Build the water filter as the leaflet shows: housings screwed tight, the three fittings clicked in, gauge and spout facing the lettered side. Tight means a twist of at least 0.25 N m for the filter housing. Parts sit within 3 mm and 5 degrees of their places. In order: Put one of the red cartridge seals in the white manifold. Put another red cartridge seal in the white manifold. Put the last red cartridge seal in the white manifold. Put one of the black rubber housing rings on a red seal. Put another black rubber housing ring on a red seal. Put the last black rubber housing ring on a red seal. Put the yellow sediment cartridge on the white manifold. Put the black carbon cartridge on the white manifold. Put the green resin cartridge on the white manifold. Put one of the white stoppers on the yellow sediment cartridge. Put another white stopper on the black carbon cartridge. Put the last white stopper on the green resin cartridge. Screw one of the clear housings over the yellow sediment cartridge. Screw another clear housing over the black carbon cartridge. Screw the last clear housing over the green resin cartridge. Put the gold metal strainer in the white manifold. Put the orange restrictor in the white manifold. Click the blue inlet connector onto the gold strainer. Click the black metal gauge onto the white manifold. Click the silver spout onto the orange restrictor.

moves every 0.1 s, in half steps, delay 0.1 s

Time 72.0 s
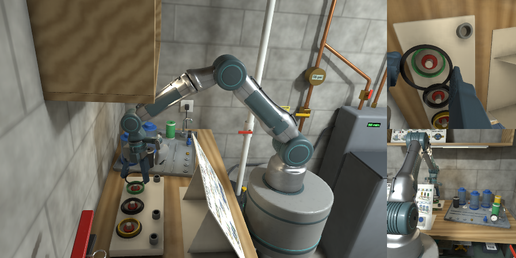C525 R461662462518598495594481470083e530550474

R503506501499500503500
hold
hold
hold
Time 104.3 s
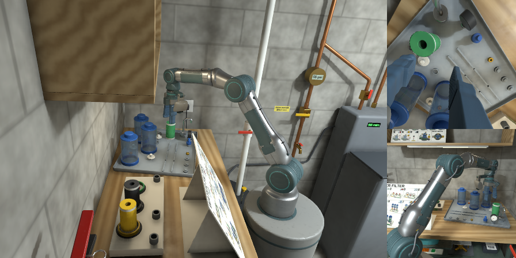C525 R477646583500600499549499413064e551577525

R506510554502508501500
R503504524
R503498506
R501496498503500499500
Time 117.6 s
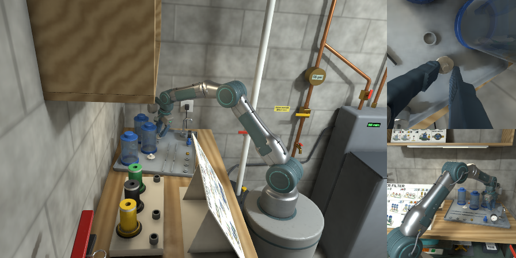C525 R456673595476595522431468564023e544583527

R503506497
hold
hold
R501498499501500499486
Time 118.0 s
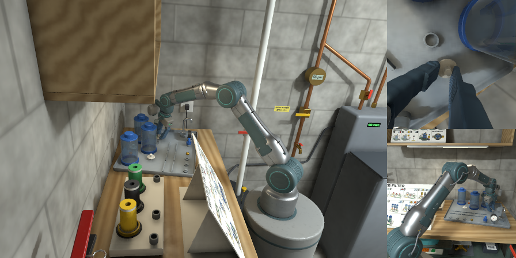C525 R456674594476595522431468564023e544583527

hold
hold
hold
hold
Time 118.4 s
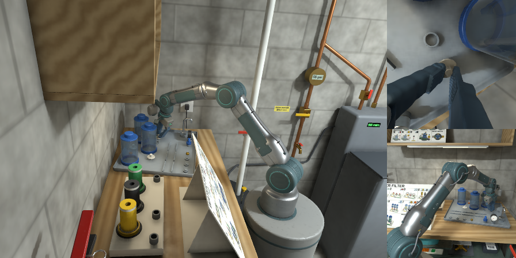C525 R456674595477595522430468564013e544583527

hold
R500492497
R500482497
R501470499
R501464499
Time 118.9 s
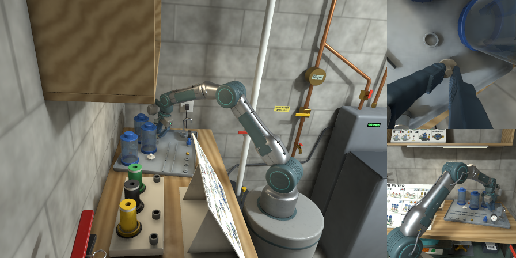C525 R456672595477595522430468564013e545583526

R501470499
R500484497
hold
hold
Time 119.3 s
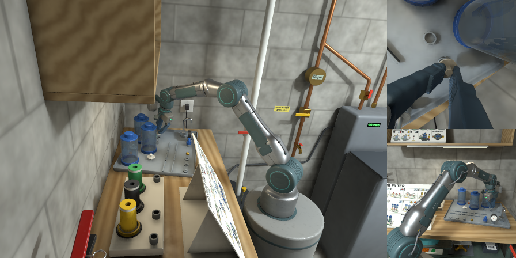C525 R456668595476595522430468564013e545582526

R503498497
R503486497
R502462496
R500432489
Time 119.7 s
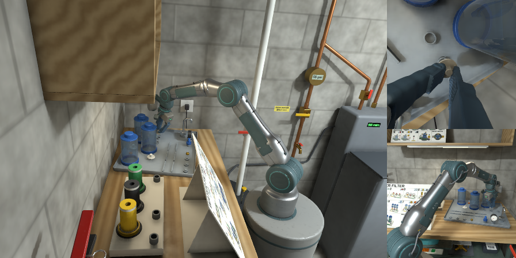C525 R456664594476595522430468564013e546581525

R501404477
R500392459
R500394438500498500500
R499412416499496499500
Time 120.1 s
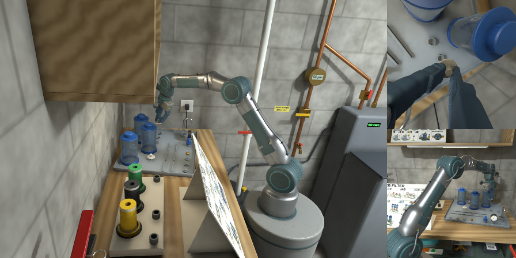C525 R456643586476594522430467564013e550574519

R501430397499496499500
R499452385500496500500
R501470377500494500500
R500484375499494498500
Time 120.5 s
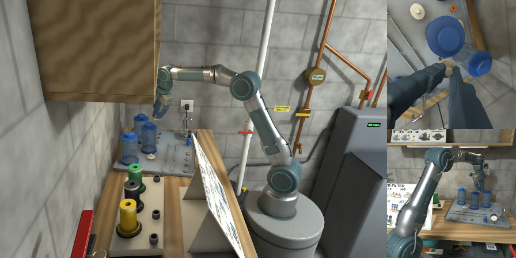C525 R456632562475594522428467561013e557566506

R499492375499494498500
R499496373499494498500
R500498373499494498500
R500498375499494498500
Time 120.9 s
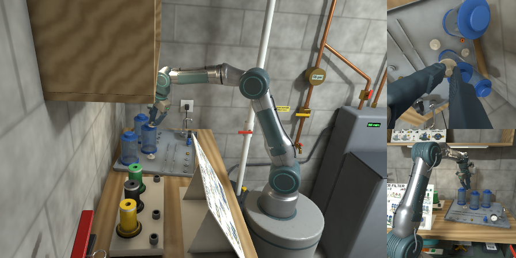C525 R455632535475595521425468558013e562561495

R502498375497496500500
R501498376497496500500
R502498376499494498500
R500498376499494498500
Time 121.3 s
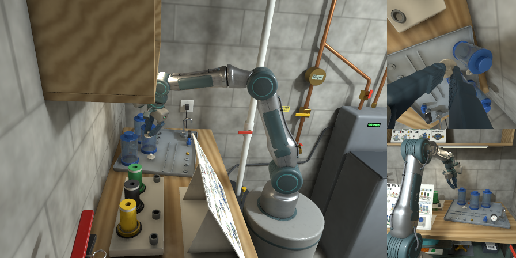C525 R455632508475595520423468555013e565559486

R500498374498494501500
R500498375498494501500
R501498375497494499500
R501498376499494498500
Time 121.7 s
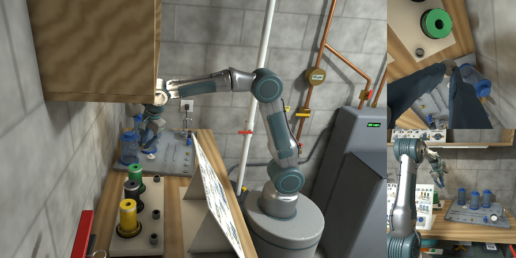C525 R455632480475595519421468552013e565559478

R501498377499494498500
R502498377497494499500
R500498377497494499500
R502500377498494501500
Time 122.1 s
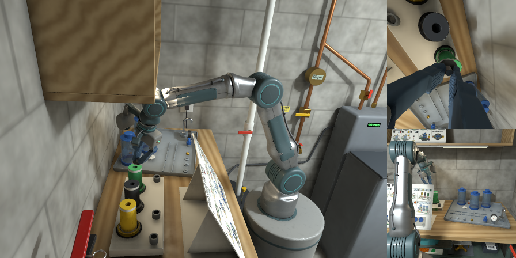C525 R455632453475595518418469548013e561561469

R502502375498494501500
R503504378
R501510382499496498500
R500518403499494498500
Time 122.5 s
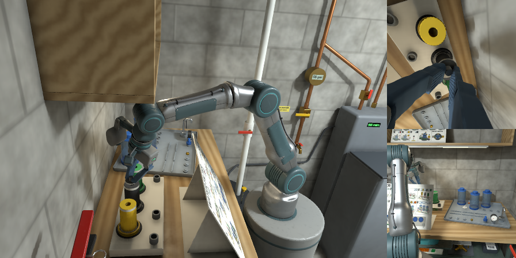C525 R455633426474595518417469546013e556567457

R502522435
R502516467498498501500
R503506489
R502500499
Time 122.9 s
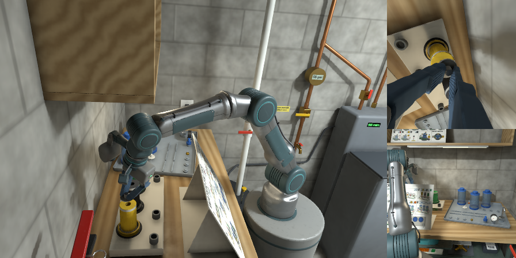C525 R455637416474595517416469544013e553569453

hold
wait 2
R504496503
R505496504
R506496506
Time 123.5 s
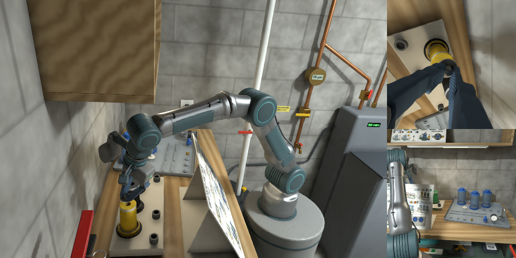C525 R455637416474595517416469544013e553569453

hold
hold
hold
R503512501496500502500
R504524500494500501500
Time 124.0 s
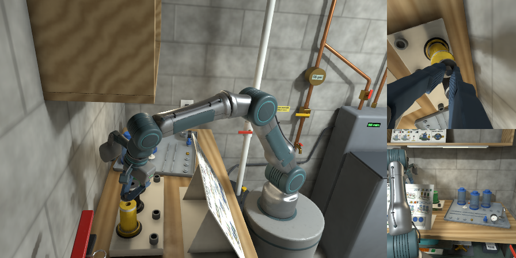C525 R455638417474595516416469544013e554569453

R504524500494500501500
R504518500496500502510
R504508500500500500506
hold
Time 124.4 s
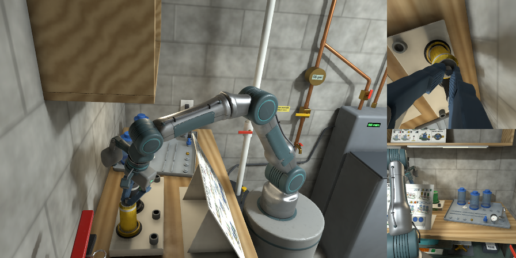C525 R455643417473595513416470545013e554569454

R503498501
hold
R502498504
R499496503
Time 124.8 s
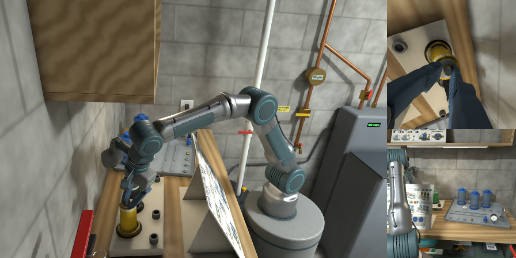C525 R455643417474596514416470545019e554569454

hold
hold
hold
R503476505
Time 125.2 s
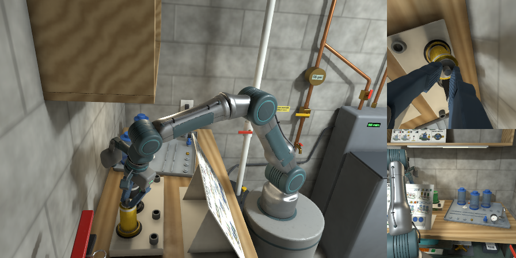C525 R455643417474596514416470545019e554569454

R503456514500498500504
R503450548500492500500
R502456585499486498508
R501474609501484497500
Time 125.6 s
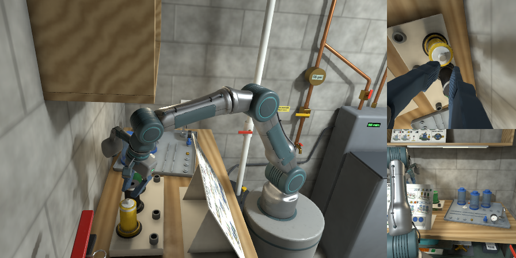C525 R455634427474596512413471540027e557565460

R501494616503480497504
R499504617504476494500
R498504620504470494504
R496502621504464492500
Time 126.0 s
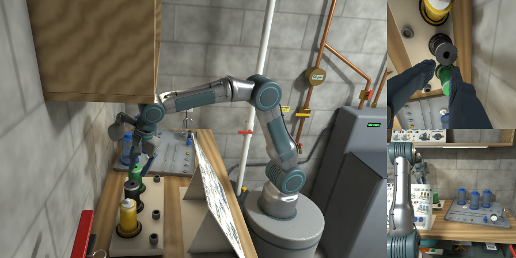C525 R454635452475596509406474523035e561561471

R495500621504460491504
R494500619507454491500
R492500619507450489504
R493498618506448490500
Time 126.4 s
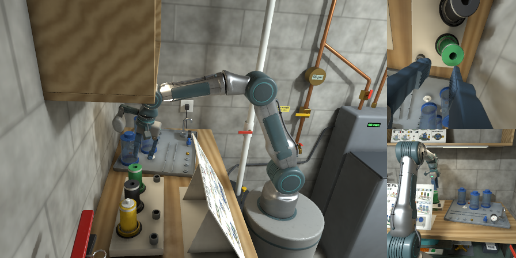C525 R452635478480598504403481489043e559561480

R491500620505446490503
R493496619504446491500
R493496620505446491504
R493496619506446492500
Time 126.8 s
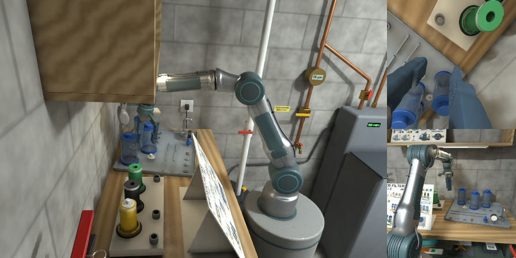C525 R450635504486599500414488450050e552565490

R494496619506446490503
R495494620507446490500
R495494619507446490503
R497494616505448490500
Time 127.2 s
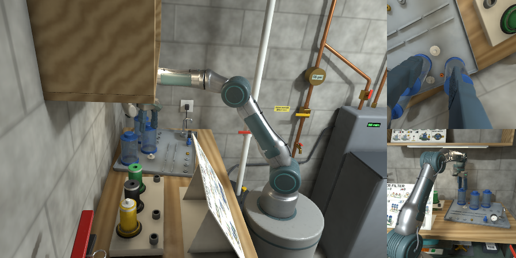C525 R448634530494600499441496419056e542574502

R497496608503450490500
R498496584503460494500
R498496558502474495500
R500494528503488497500
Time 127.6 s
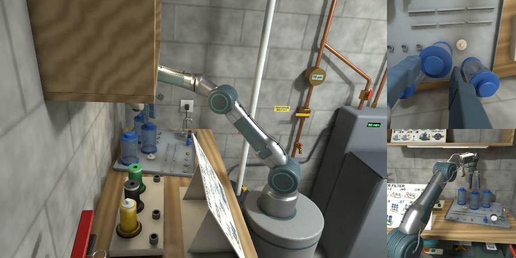C525 R447633549499600499468499405056e533587513

hold
hold
hold
hold
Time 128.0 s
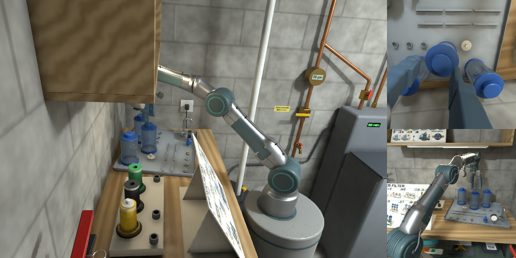C525 R446633550500600500469500405056e532588514

hold
R503500497
R503500495
hold
hold
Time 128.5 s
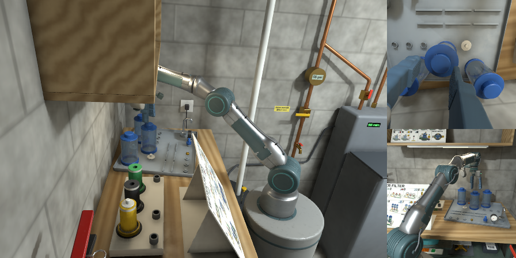C525 R446634550500600500469500405056e532588513

hold
R508510499500498500500
R512522498
R510528499
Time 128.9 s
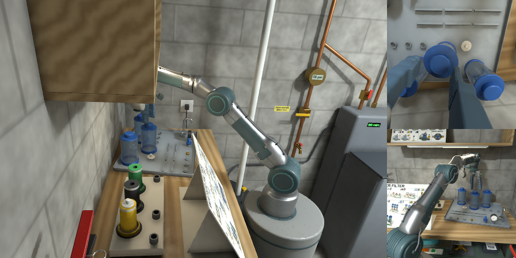C525 R447636550500600500470500405056e534586513

R504530501
R503524501
R503516501
R504506501
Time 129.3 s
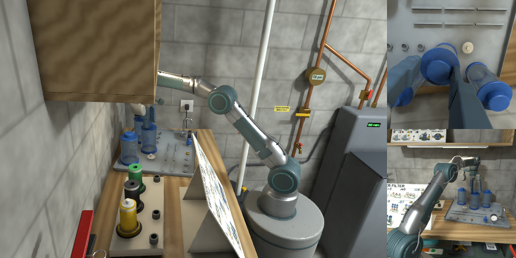C525 R448642550500600500470500405056e534585513

hold
hold
R501498497500500500476
hold
hold
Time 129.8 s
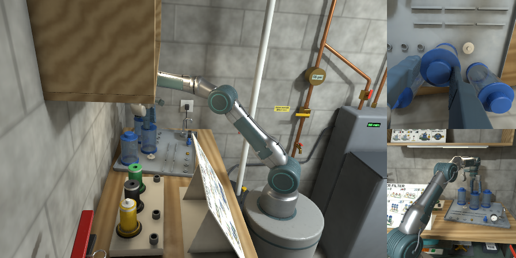C525 R448642550500600500470500405053e534585513

R504496499
hold
R504488499
R504480499
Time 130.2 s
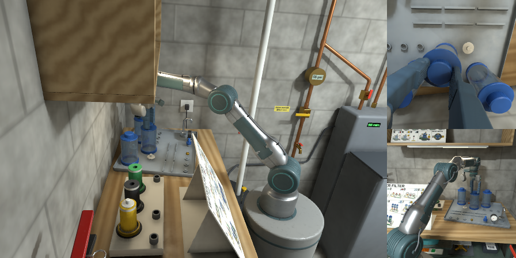C525 R448642550500600500470500405041e535585513

R502474499
R502472499
R502480499
hold
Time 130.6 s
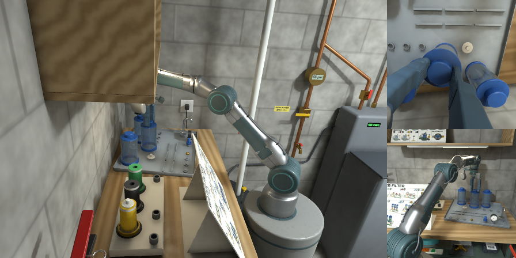C525 R448637550500600500470500405041e534586513

hold
R516492510
R531488524
R550490545
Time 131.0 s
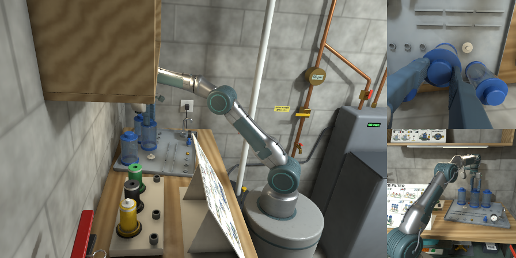C525 R449637552500600500470500405041e536584514

R565498561498500501500
R575502571
R578504576
R576502581
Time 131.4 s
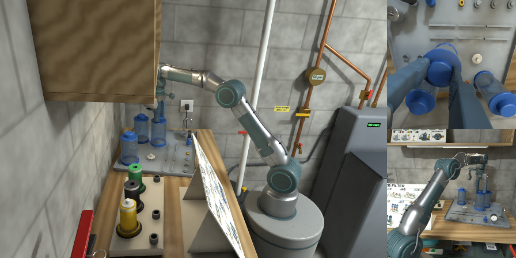C525 R463637566499600498470498405041e546577519

R566496584
R544486580
R522482571
R506504546
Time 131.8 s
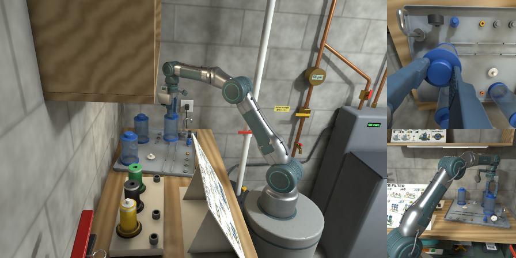C525 R475636584499600498470498405041e549580527

R500528521
R501530502
R501520496501500502500
R501508496
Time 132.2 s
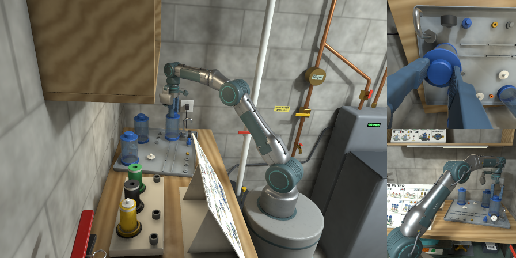C525 R475642589500600499470499405041e549581529

hold
hold
R503498497500500500510
hold
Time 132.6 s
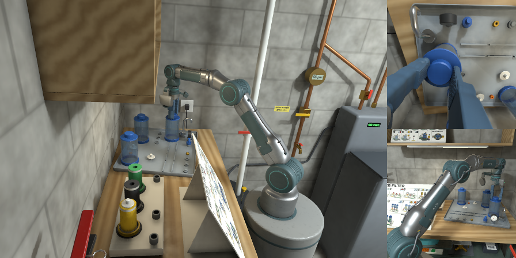C525 R475642588499600498470498405043e549581529

hold
R501498497
R501496496
R498490494
R498478494
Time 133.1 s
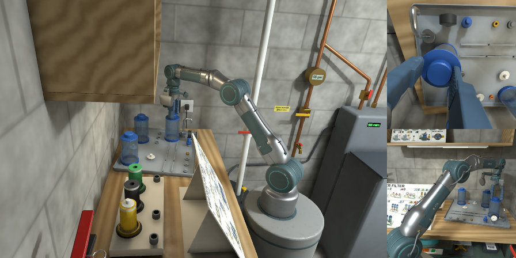C525 R475642588499600498470498405051e549581529

R501462496
R495460478498498501496
R484470444492494500500
R473488412487488500490
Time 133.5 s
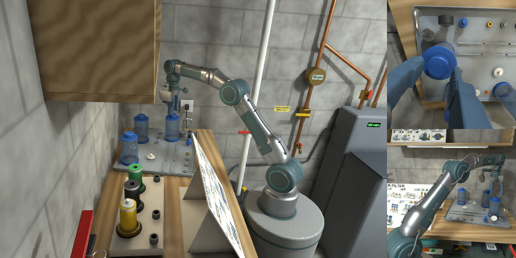C525 R473635583499600496472495404051e548581527

R465506396484486501500
R464518387482486503494
R463522385480486503500
R464520385480484504494
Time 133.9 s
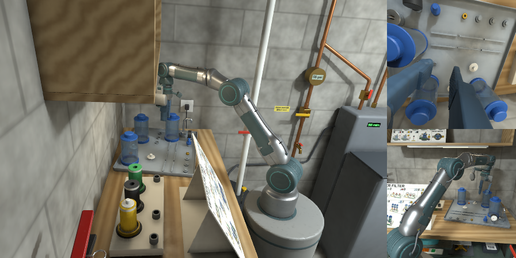C525 R465638559499599483483483403035e546578520

R462520387481484505500
R464526392482486505495
R469540401482488504500
R478562428486490503500
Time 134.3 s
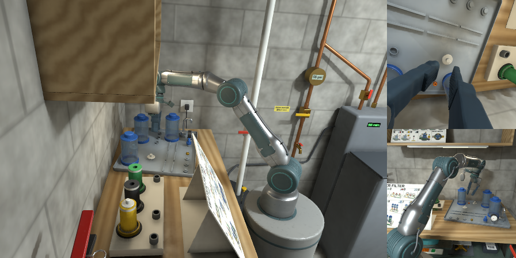C525 R457645536499595470494470405024e543578513

R490586465
R500588492
R504568500
R504540500
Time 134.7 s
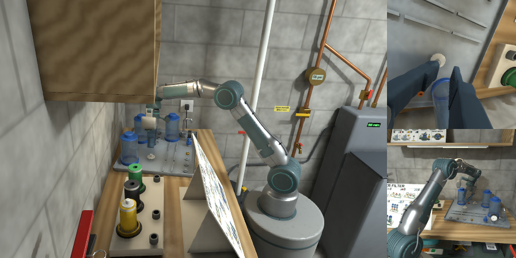C525 R456663532499595467496467406024e540580513

R502516500
hold
hold
hold
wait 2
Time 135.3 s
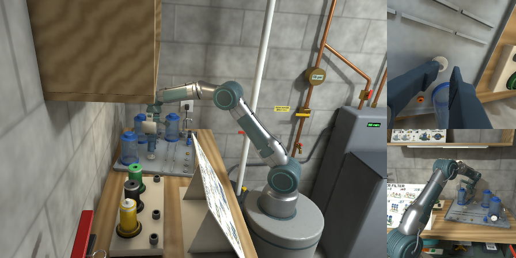C525 R456665532499595467496467406024e540580514

R502496500
hold
R502496500
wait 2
R500510502
R498524504
R500532502500502500500
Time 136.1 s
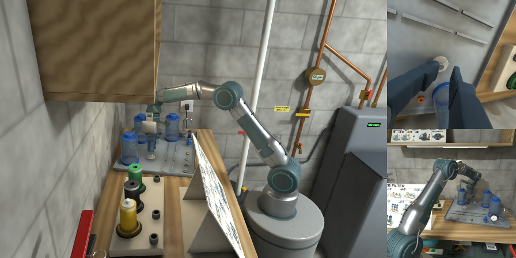C525 R455666533499595468496468406024e539581514

R502532500
R502526502
R502516502
R502506502
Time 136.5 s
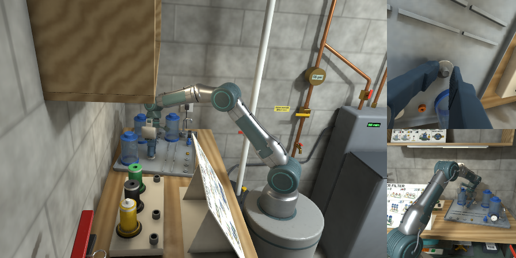C525 R455673533499595467495467406024e537583515

R502500500
hold
R502498498500500500485
hold
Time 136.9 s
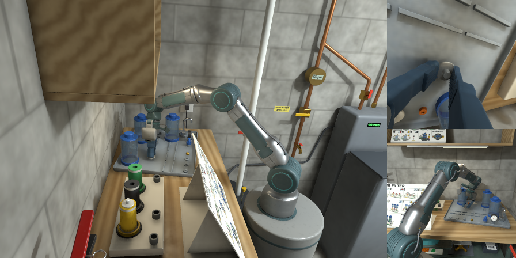C525 R455674533498595468495467406024e537583515

hold
hold
R502494500
R502486500
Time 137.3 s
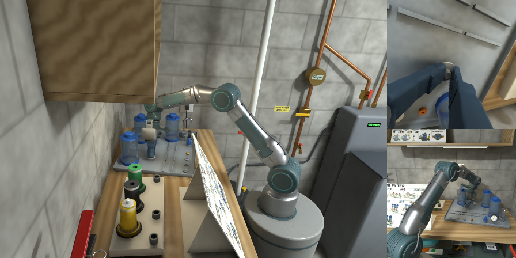C525 R455674533499595467495467406012e537583515

R502476500
R502468498
R502466498
R502478500
